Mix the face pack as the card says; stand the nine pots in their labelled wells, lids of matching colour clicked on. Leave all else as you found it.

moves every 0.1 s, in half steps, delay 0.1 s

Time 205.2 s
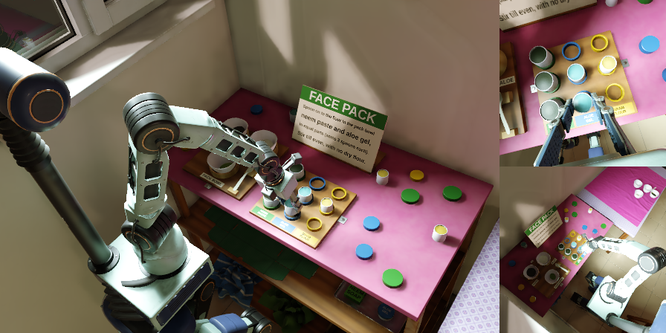C546 R496771471519595524578500438040e437638419

hold
R500508500
R500514502
R500518502
R502520500
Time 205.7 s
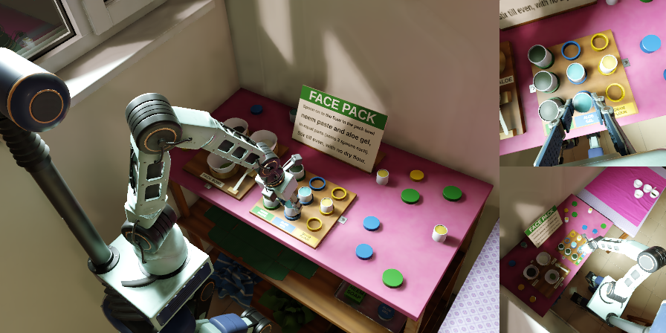C546 R496772471519595524578500438040e438638419

R502520502
R500516502500500500510
R500508502
hold
hold
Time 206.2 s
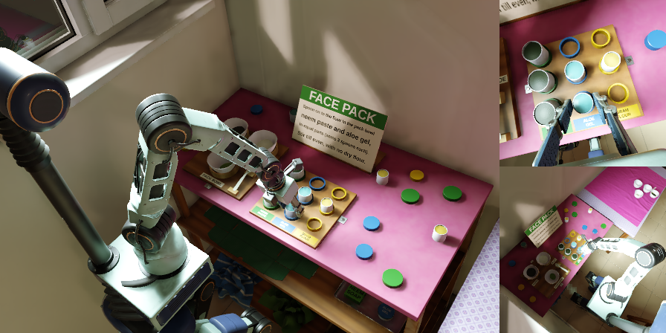C546 R497777471519595524578500438051e442640420

R500496500
R500484500
R498468502
R492446519500502500500
R487432542500506498511e438480518
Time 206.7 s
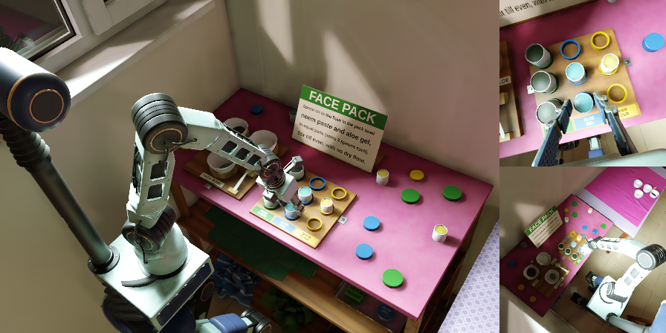C546 R497773471519595524578500438051e439639419

R477448570502512498500
R469478591502516498500
R469494603502518498500
R467498605502518498500
R467500601504518498500
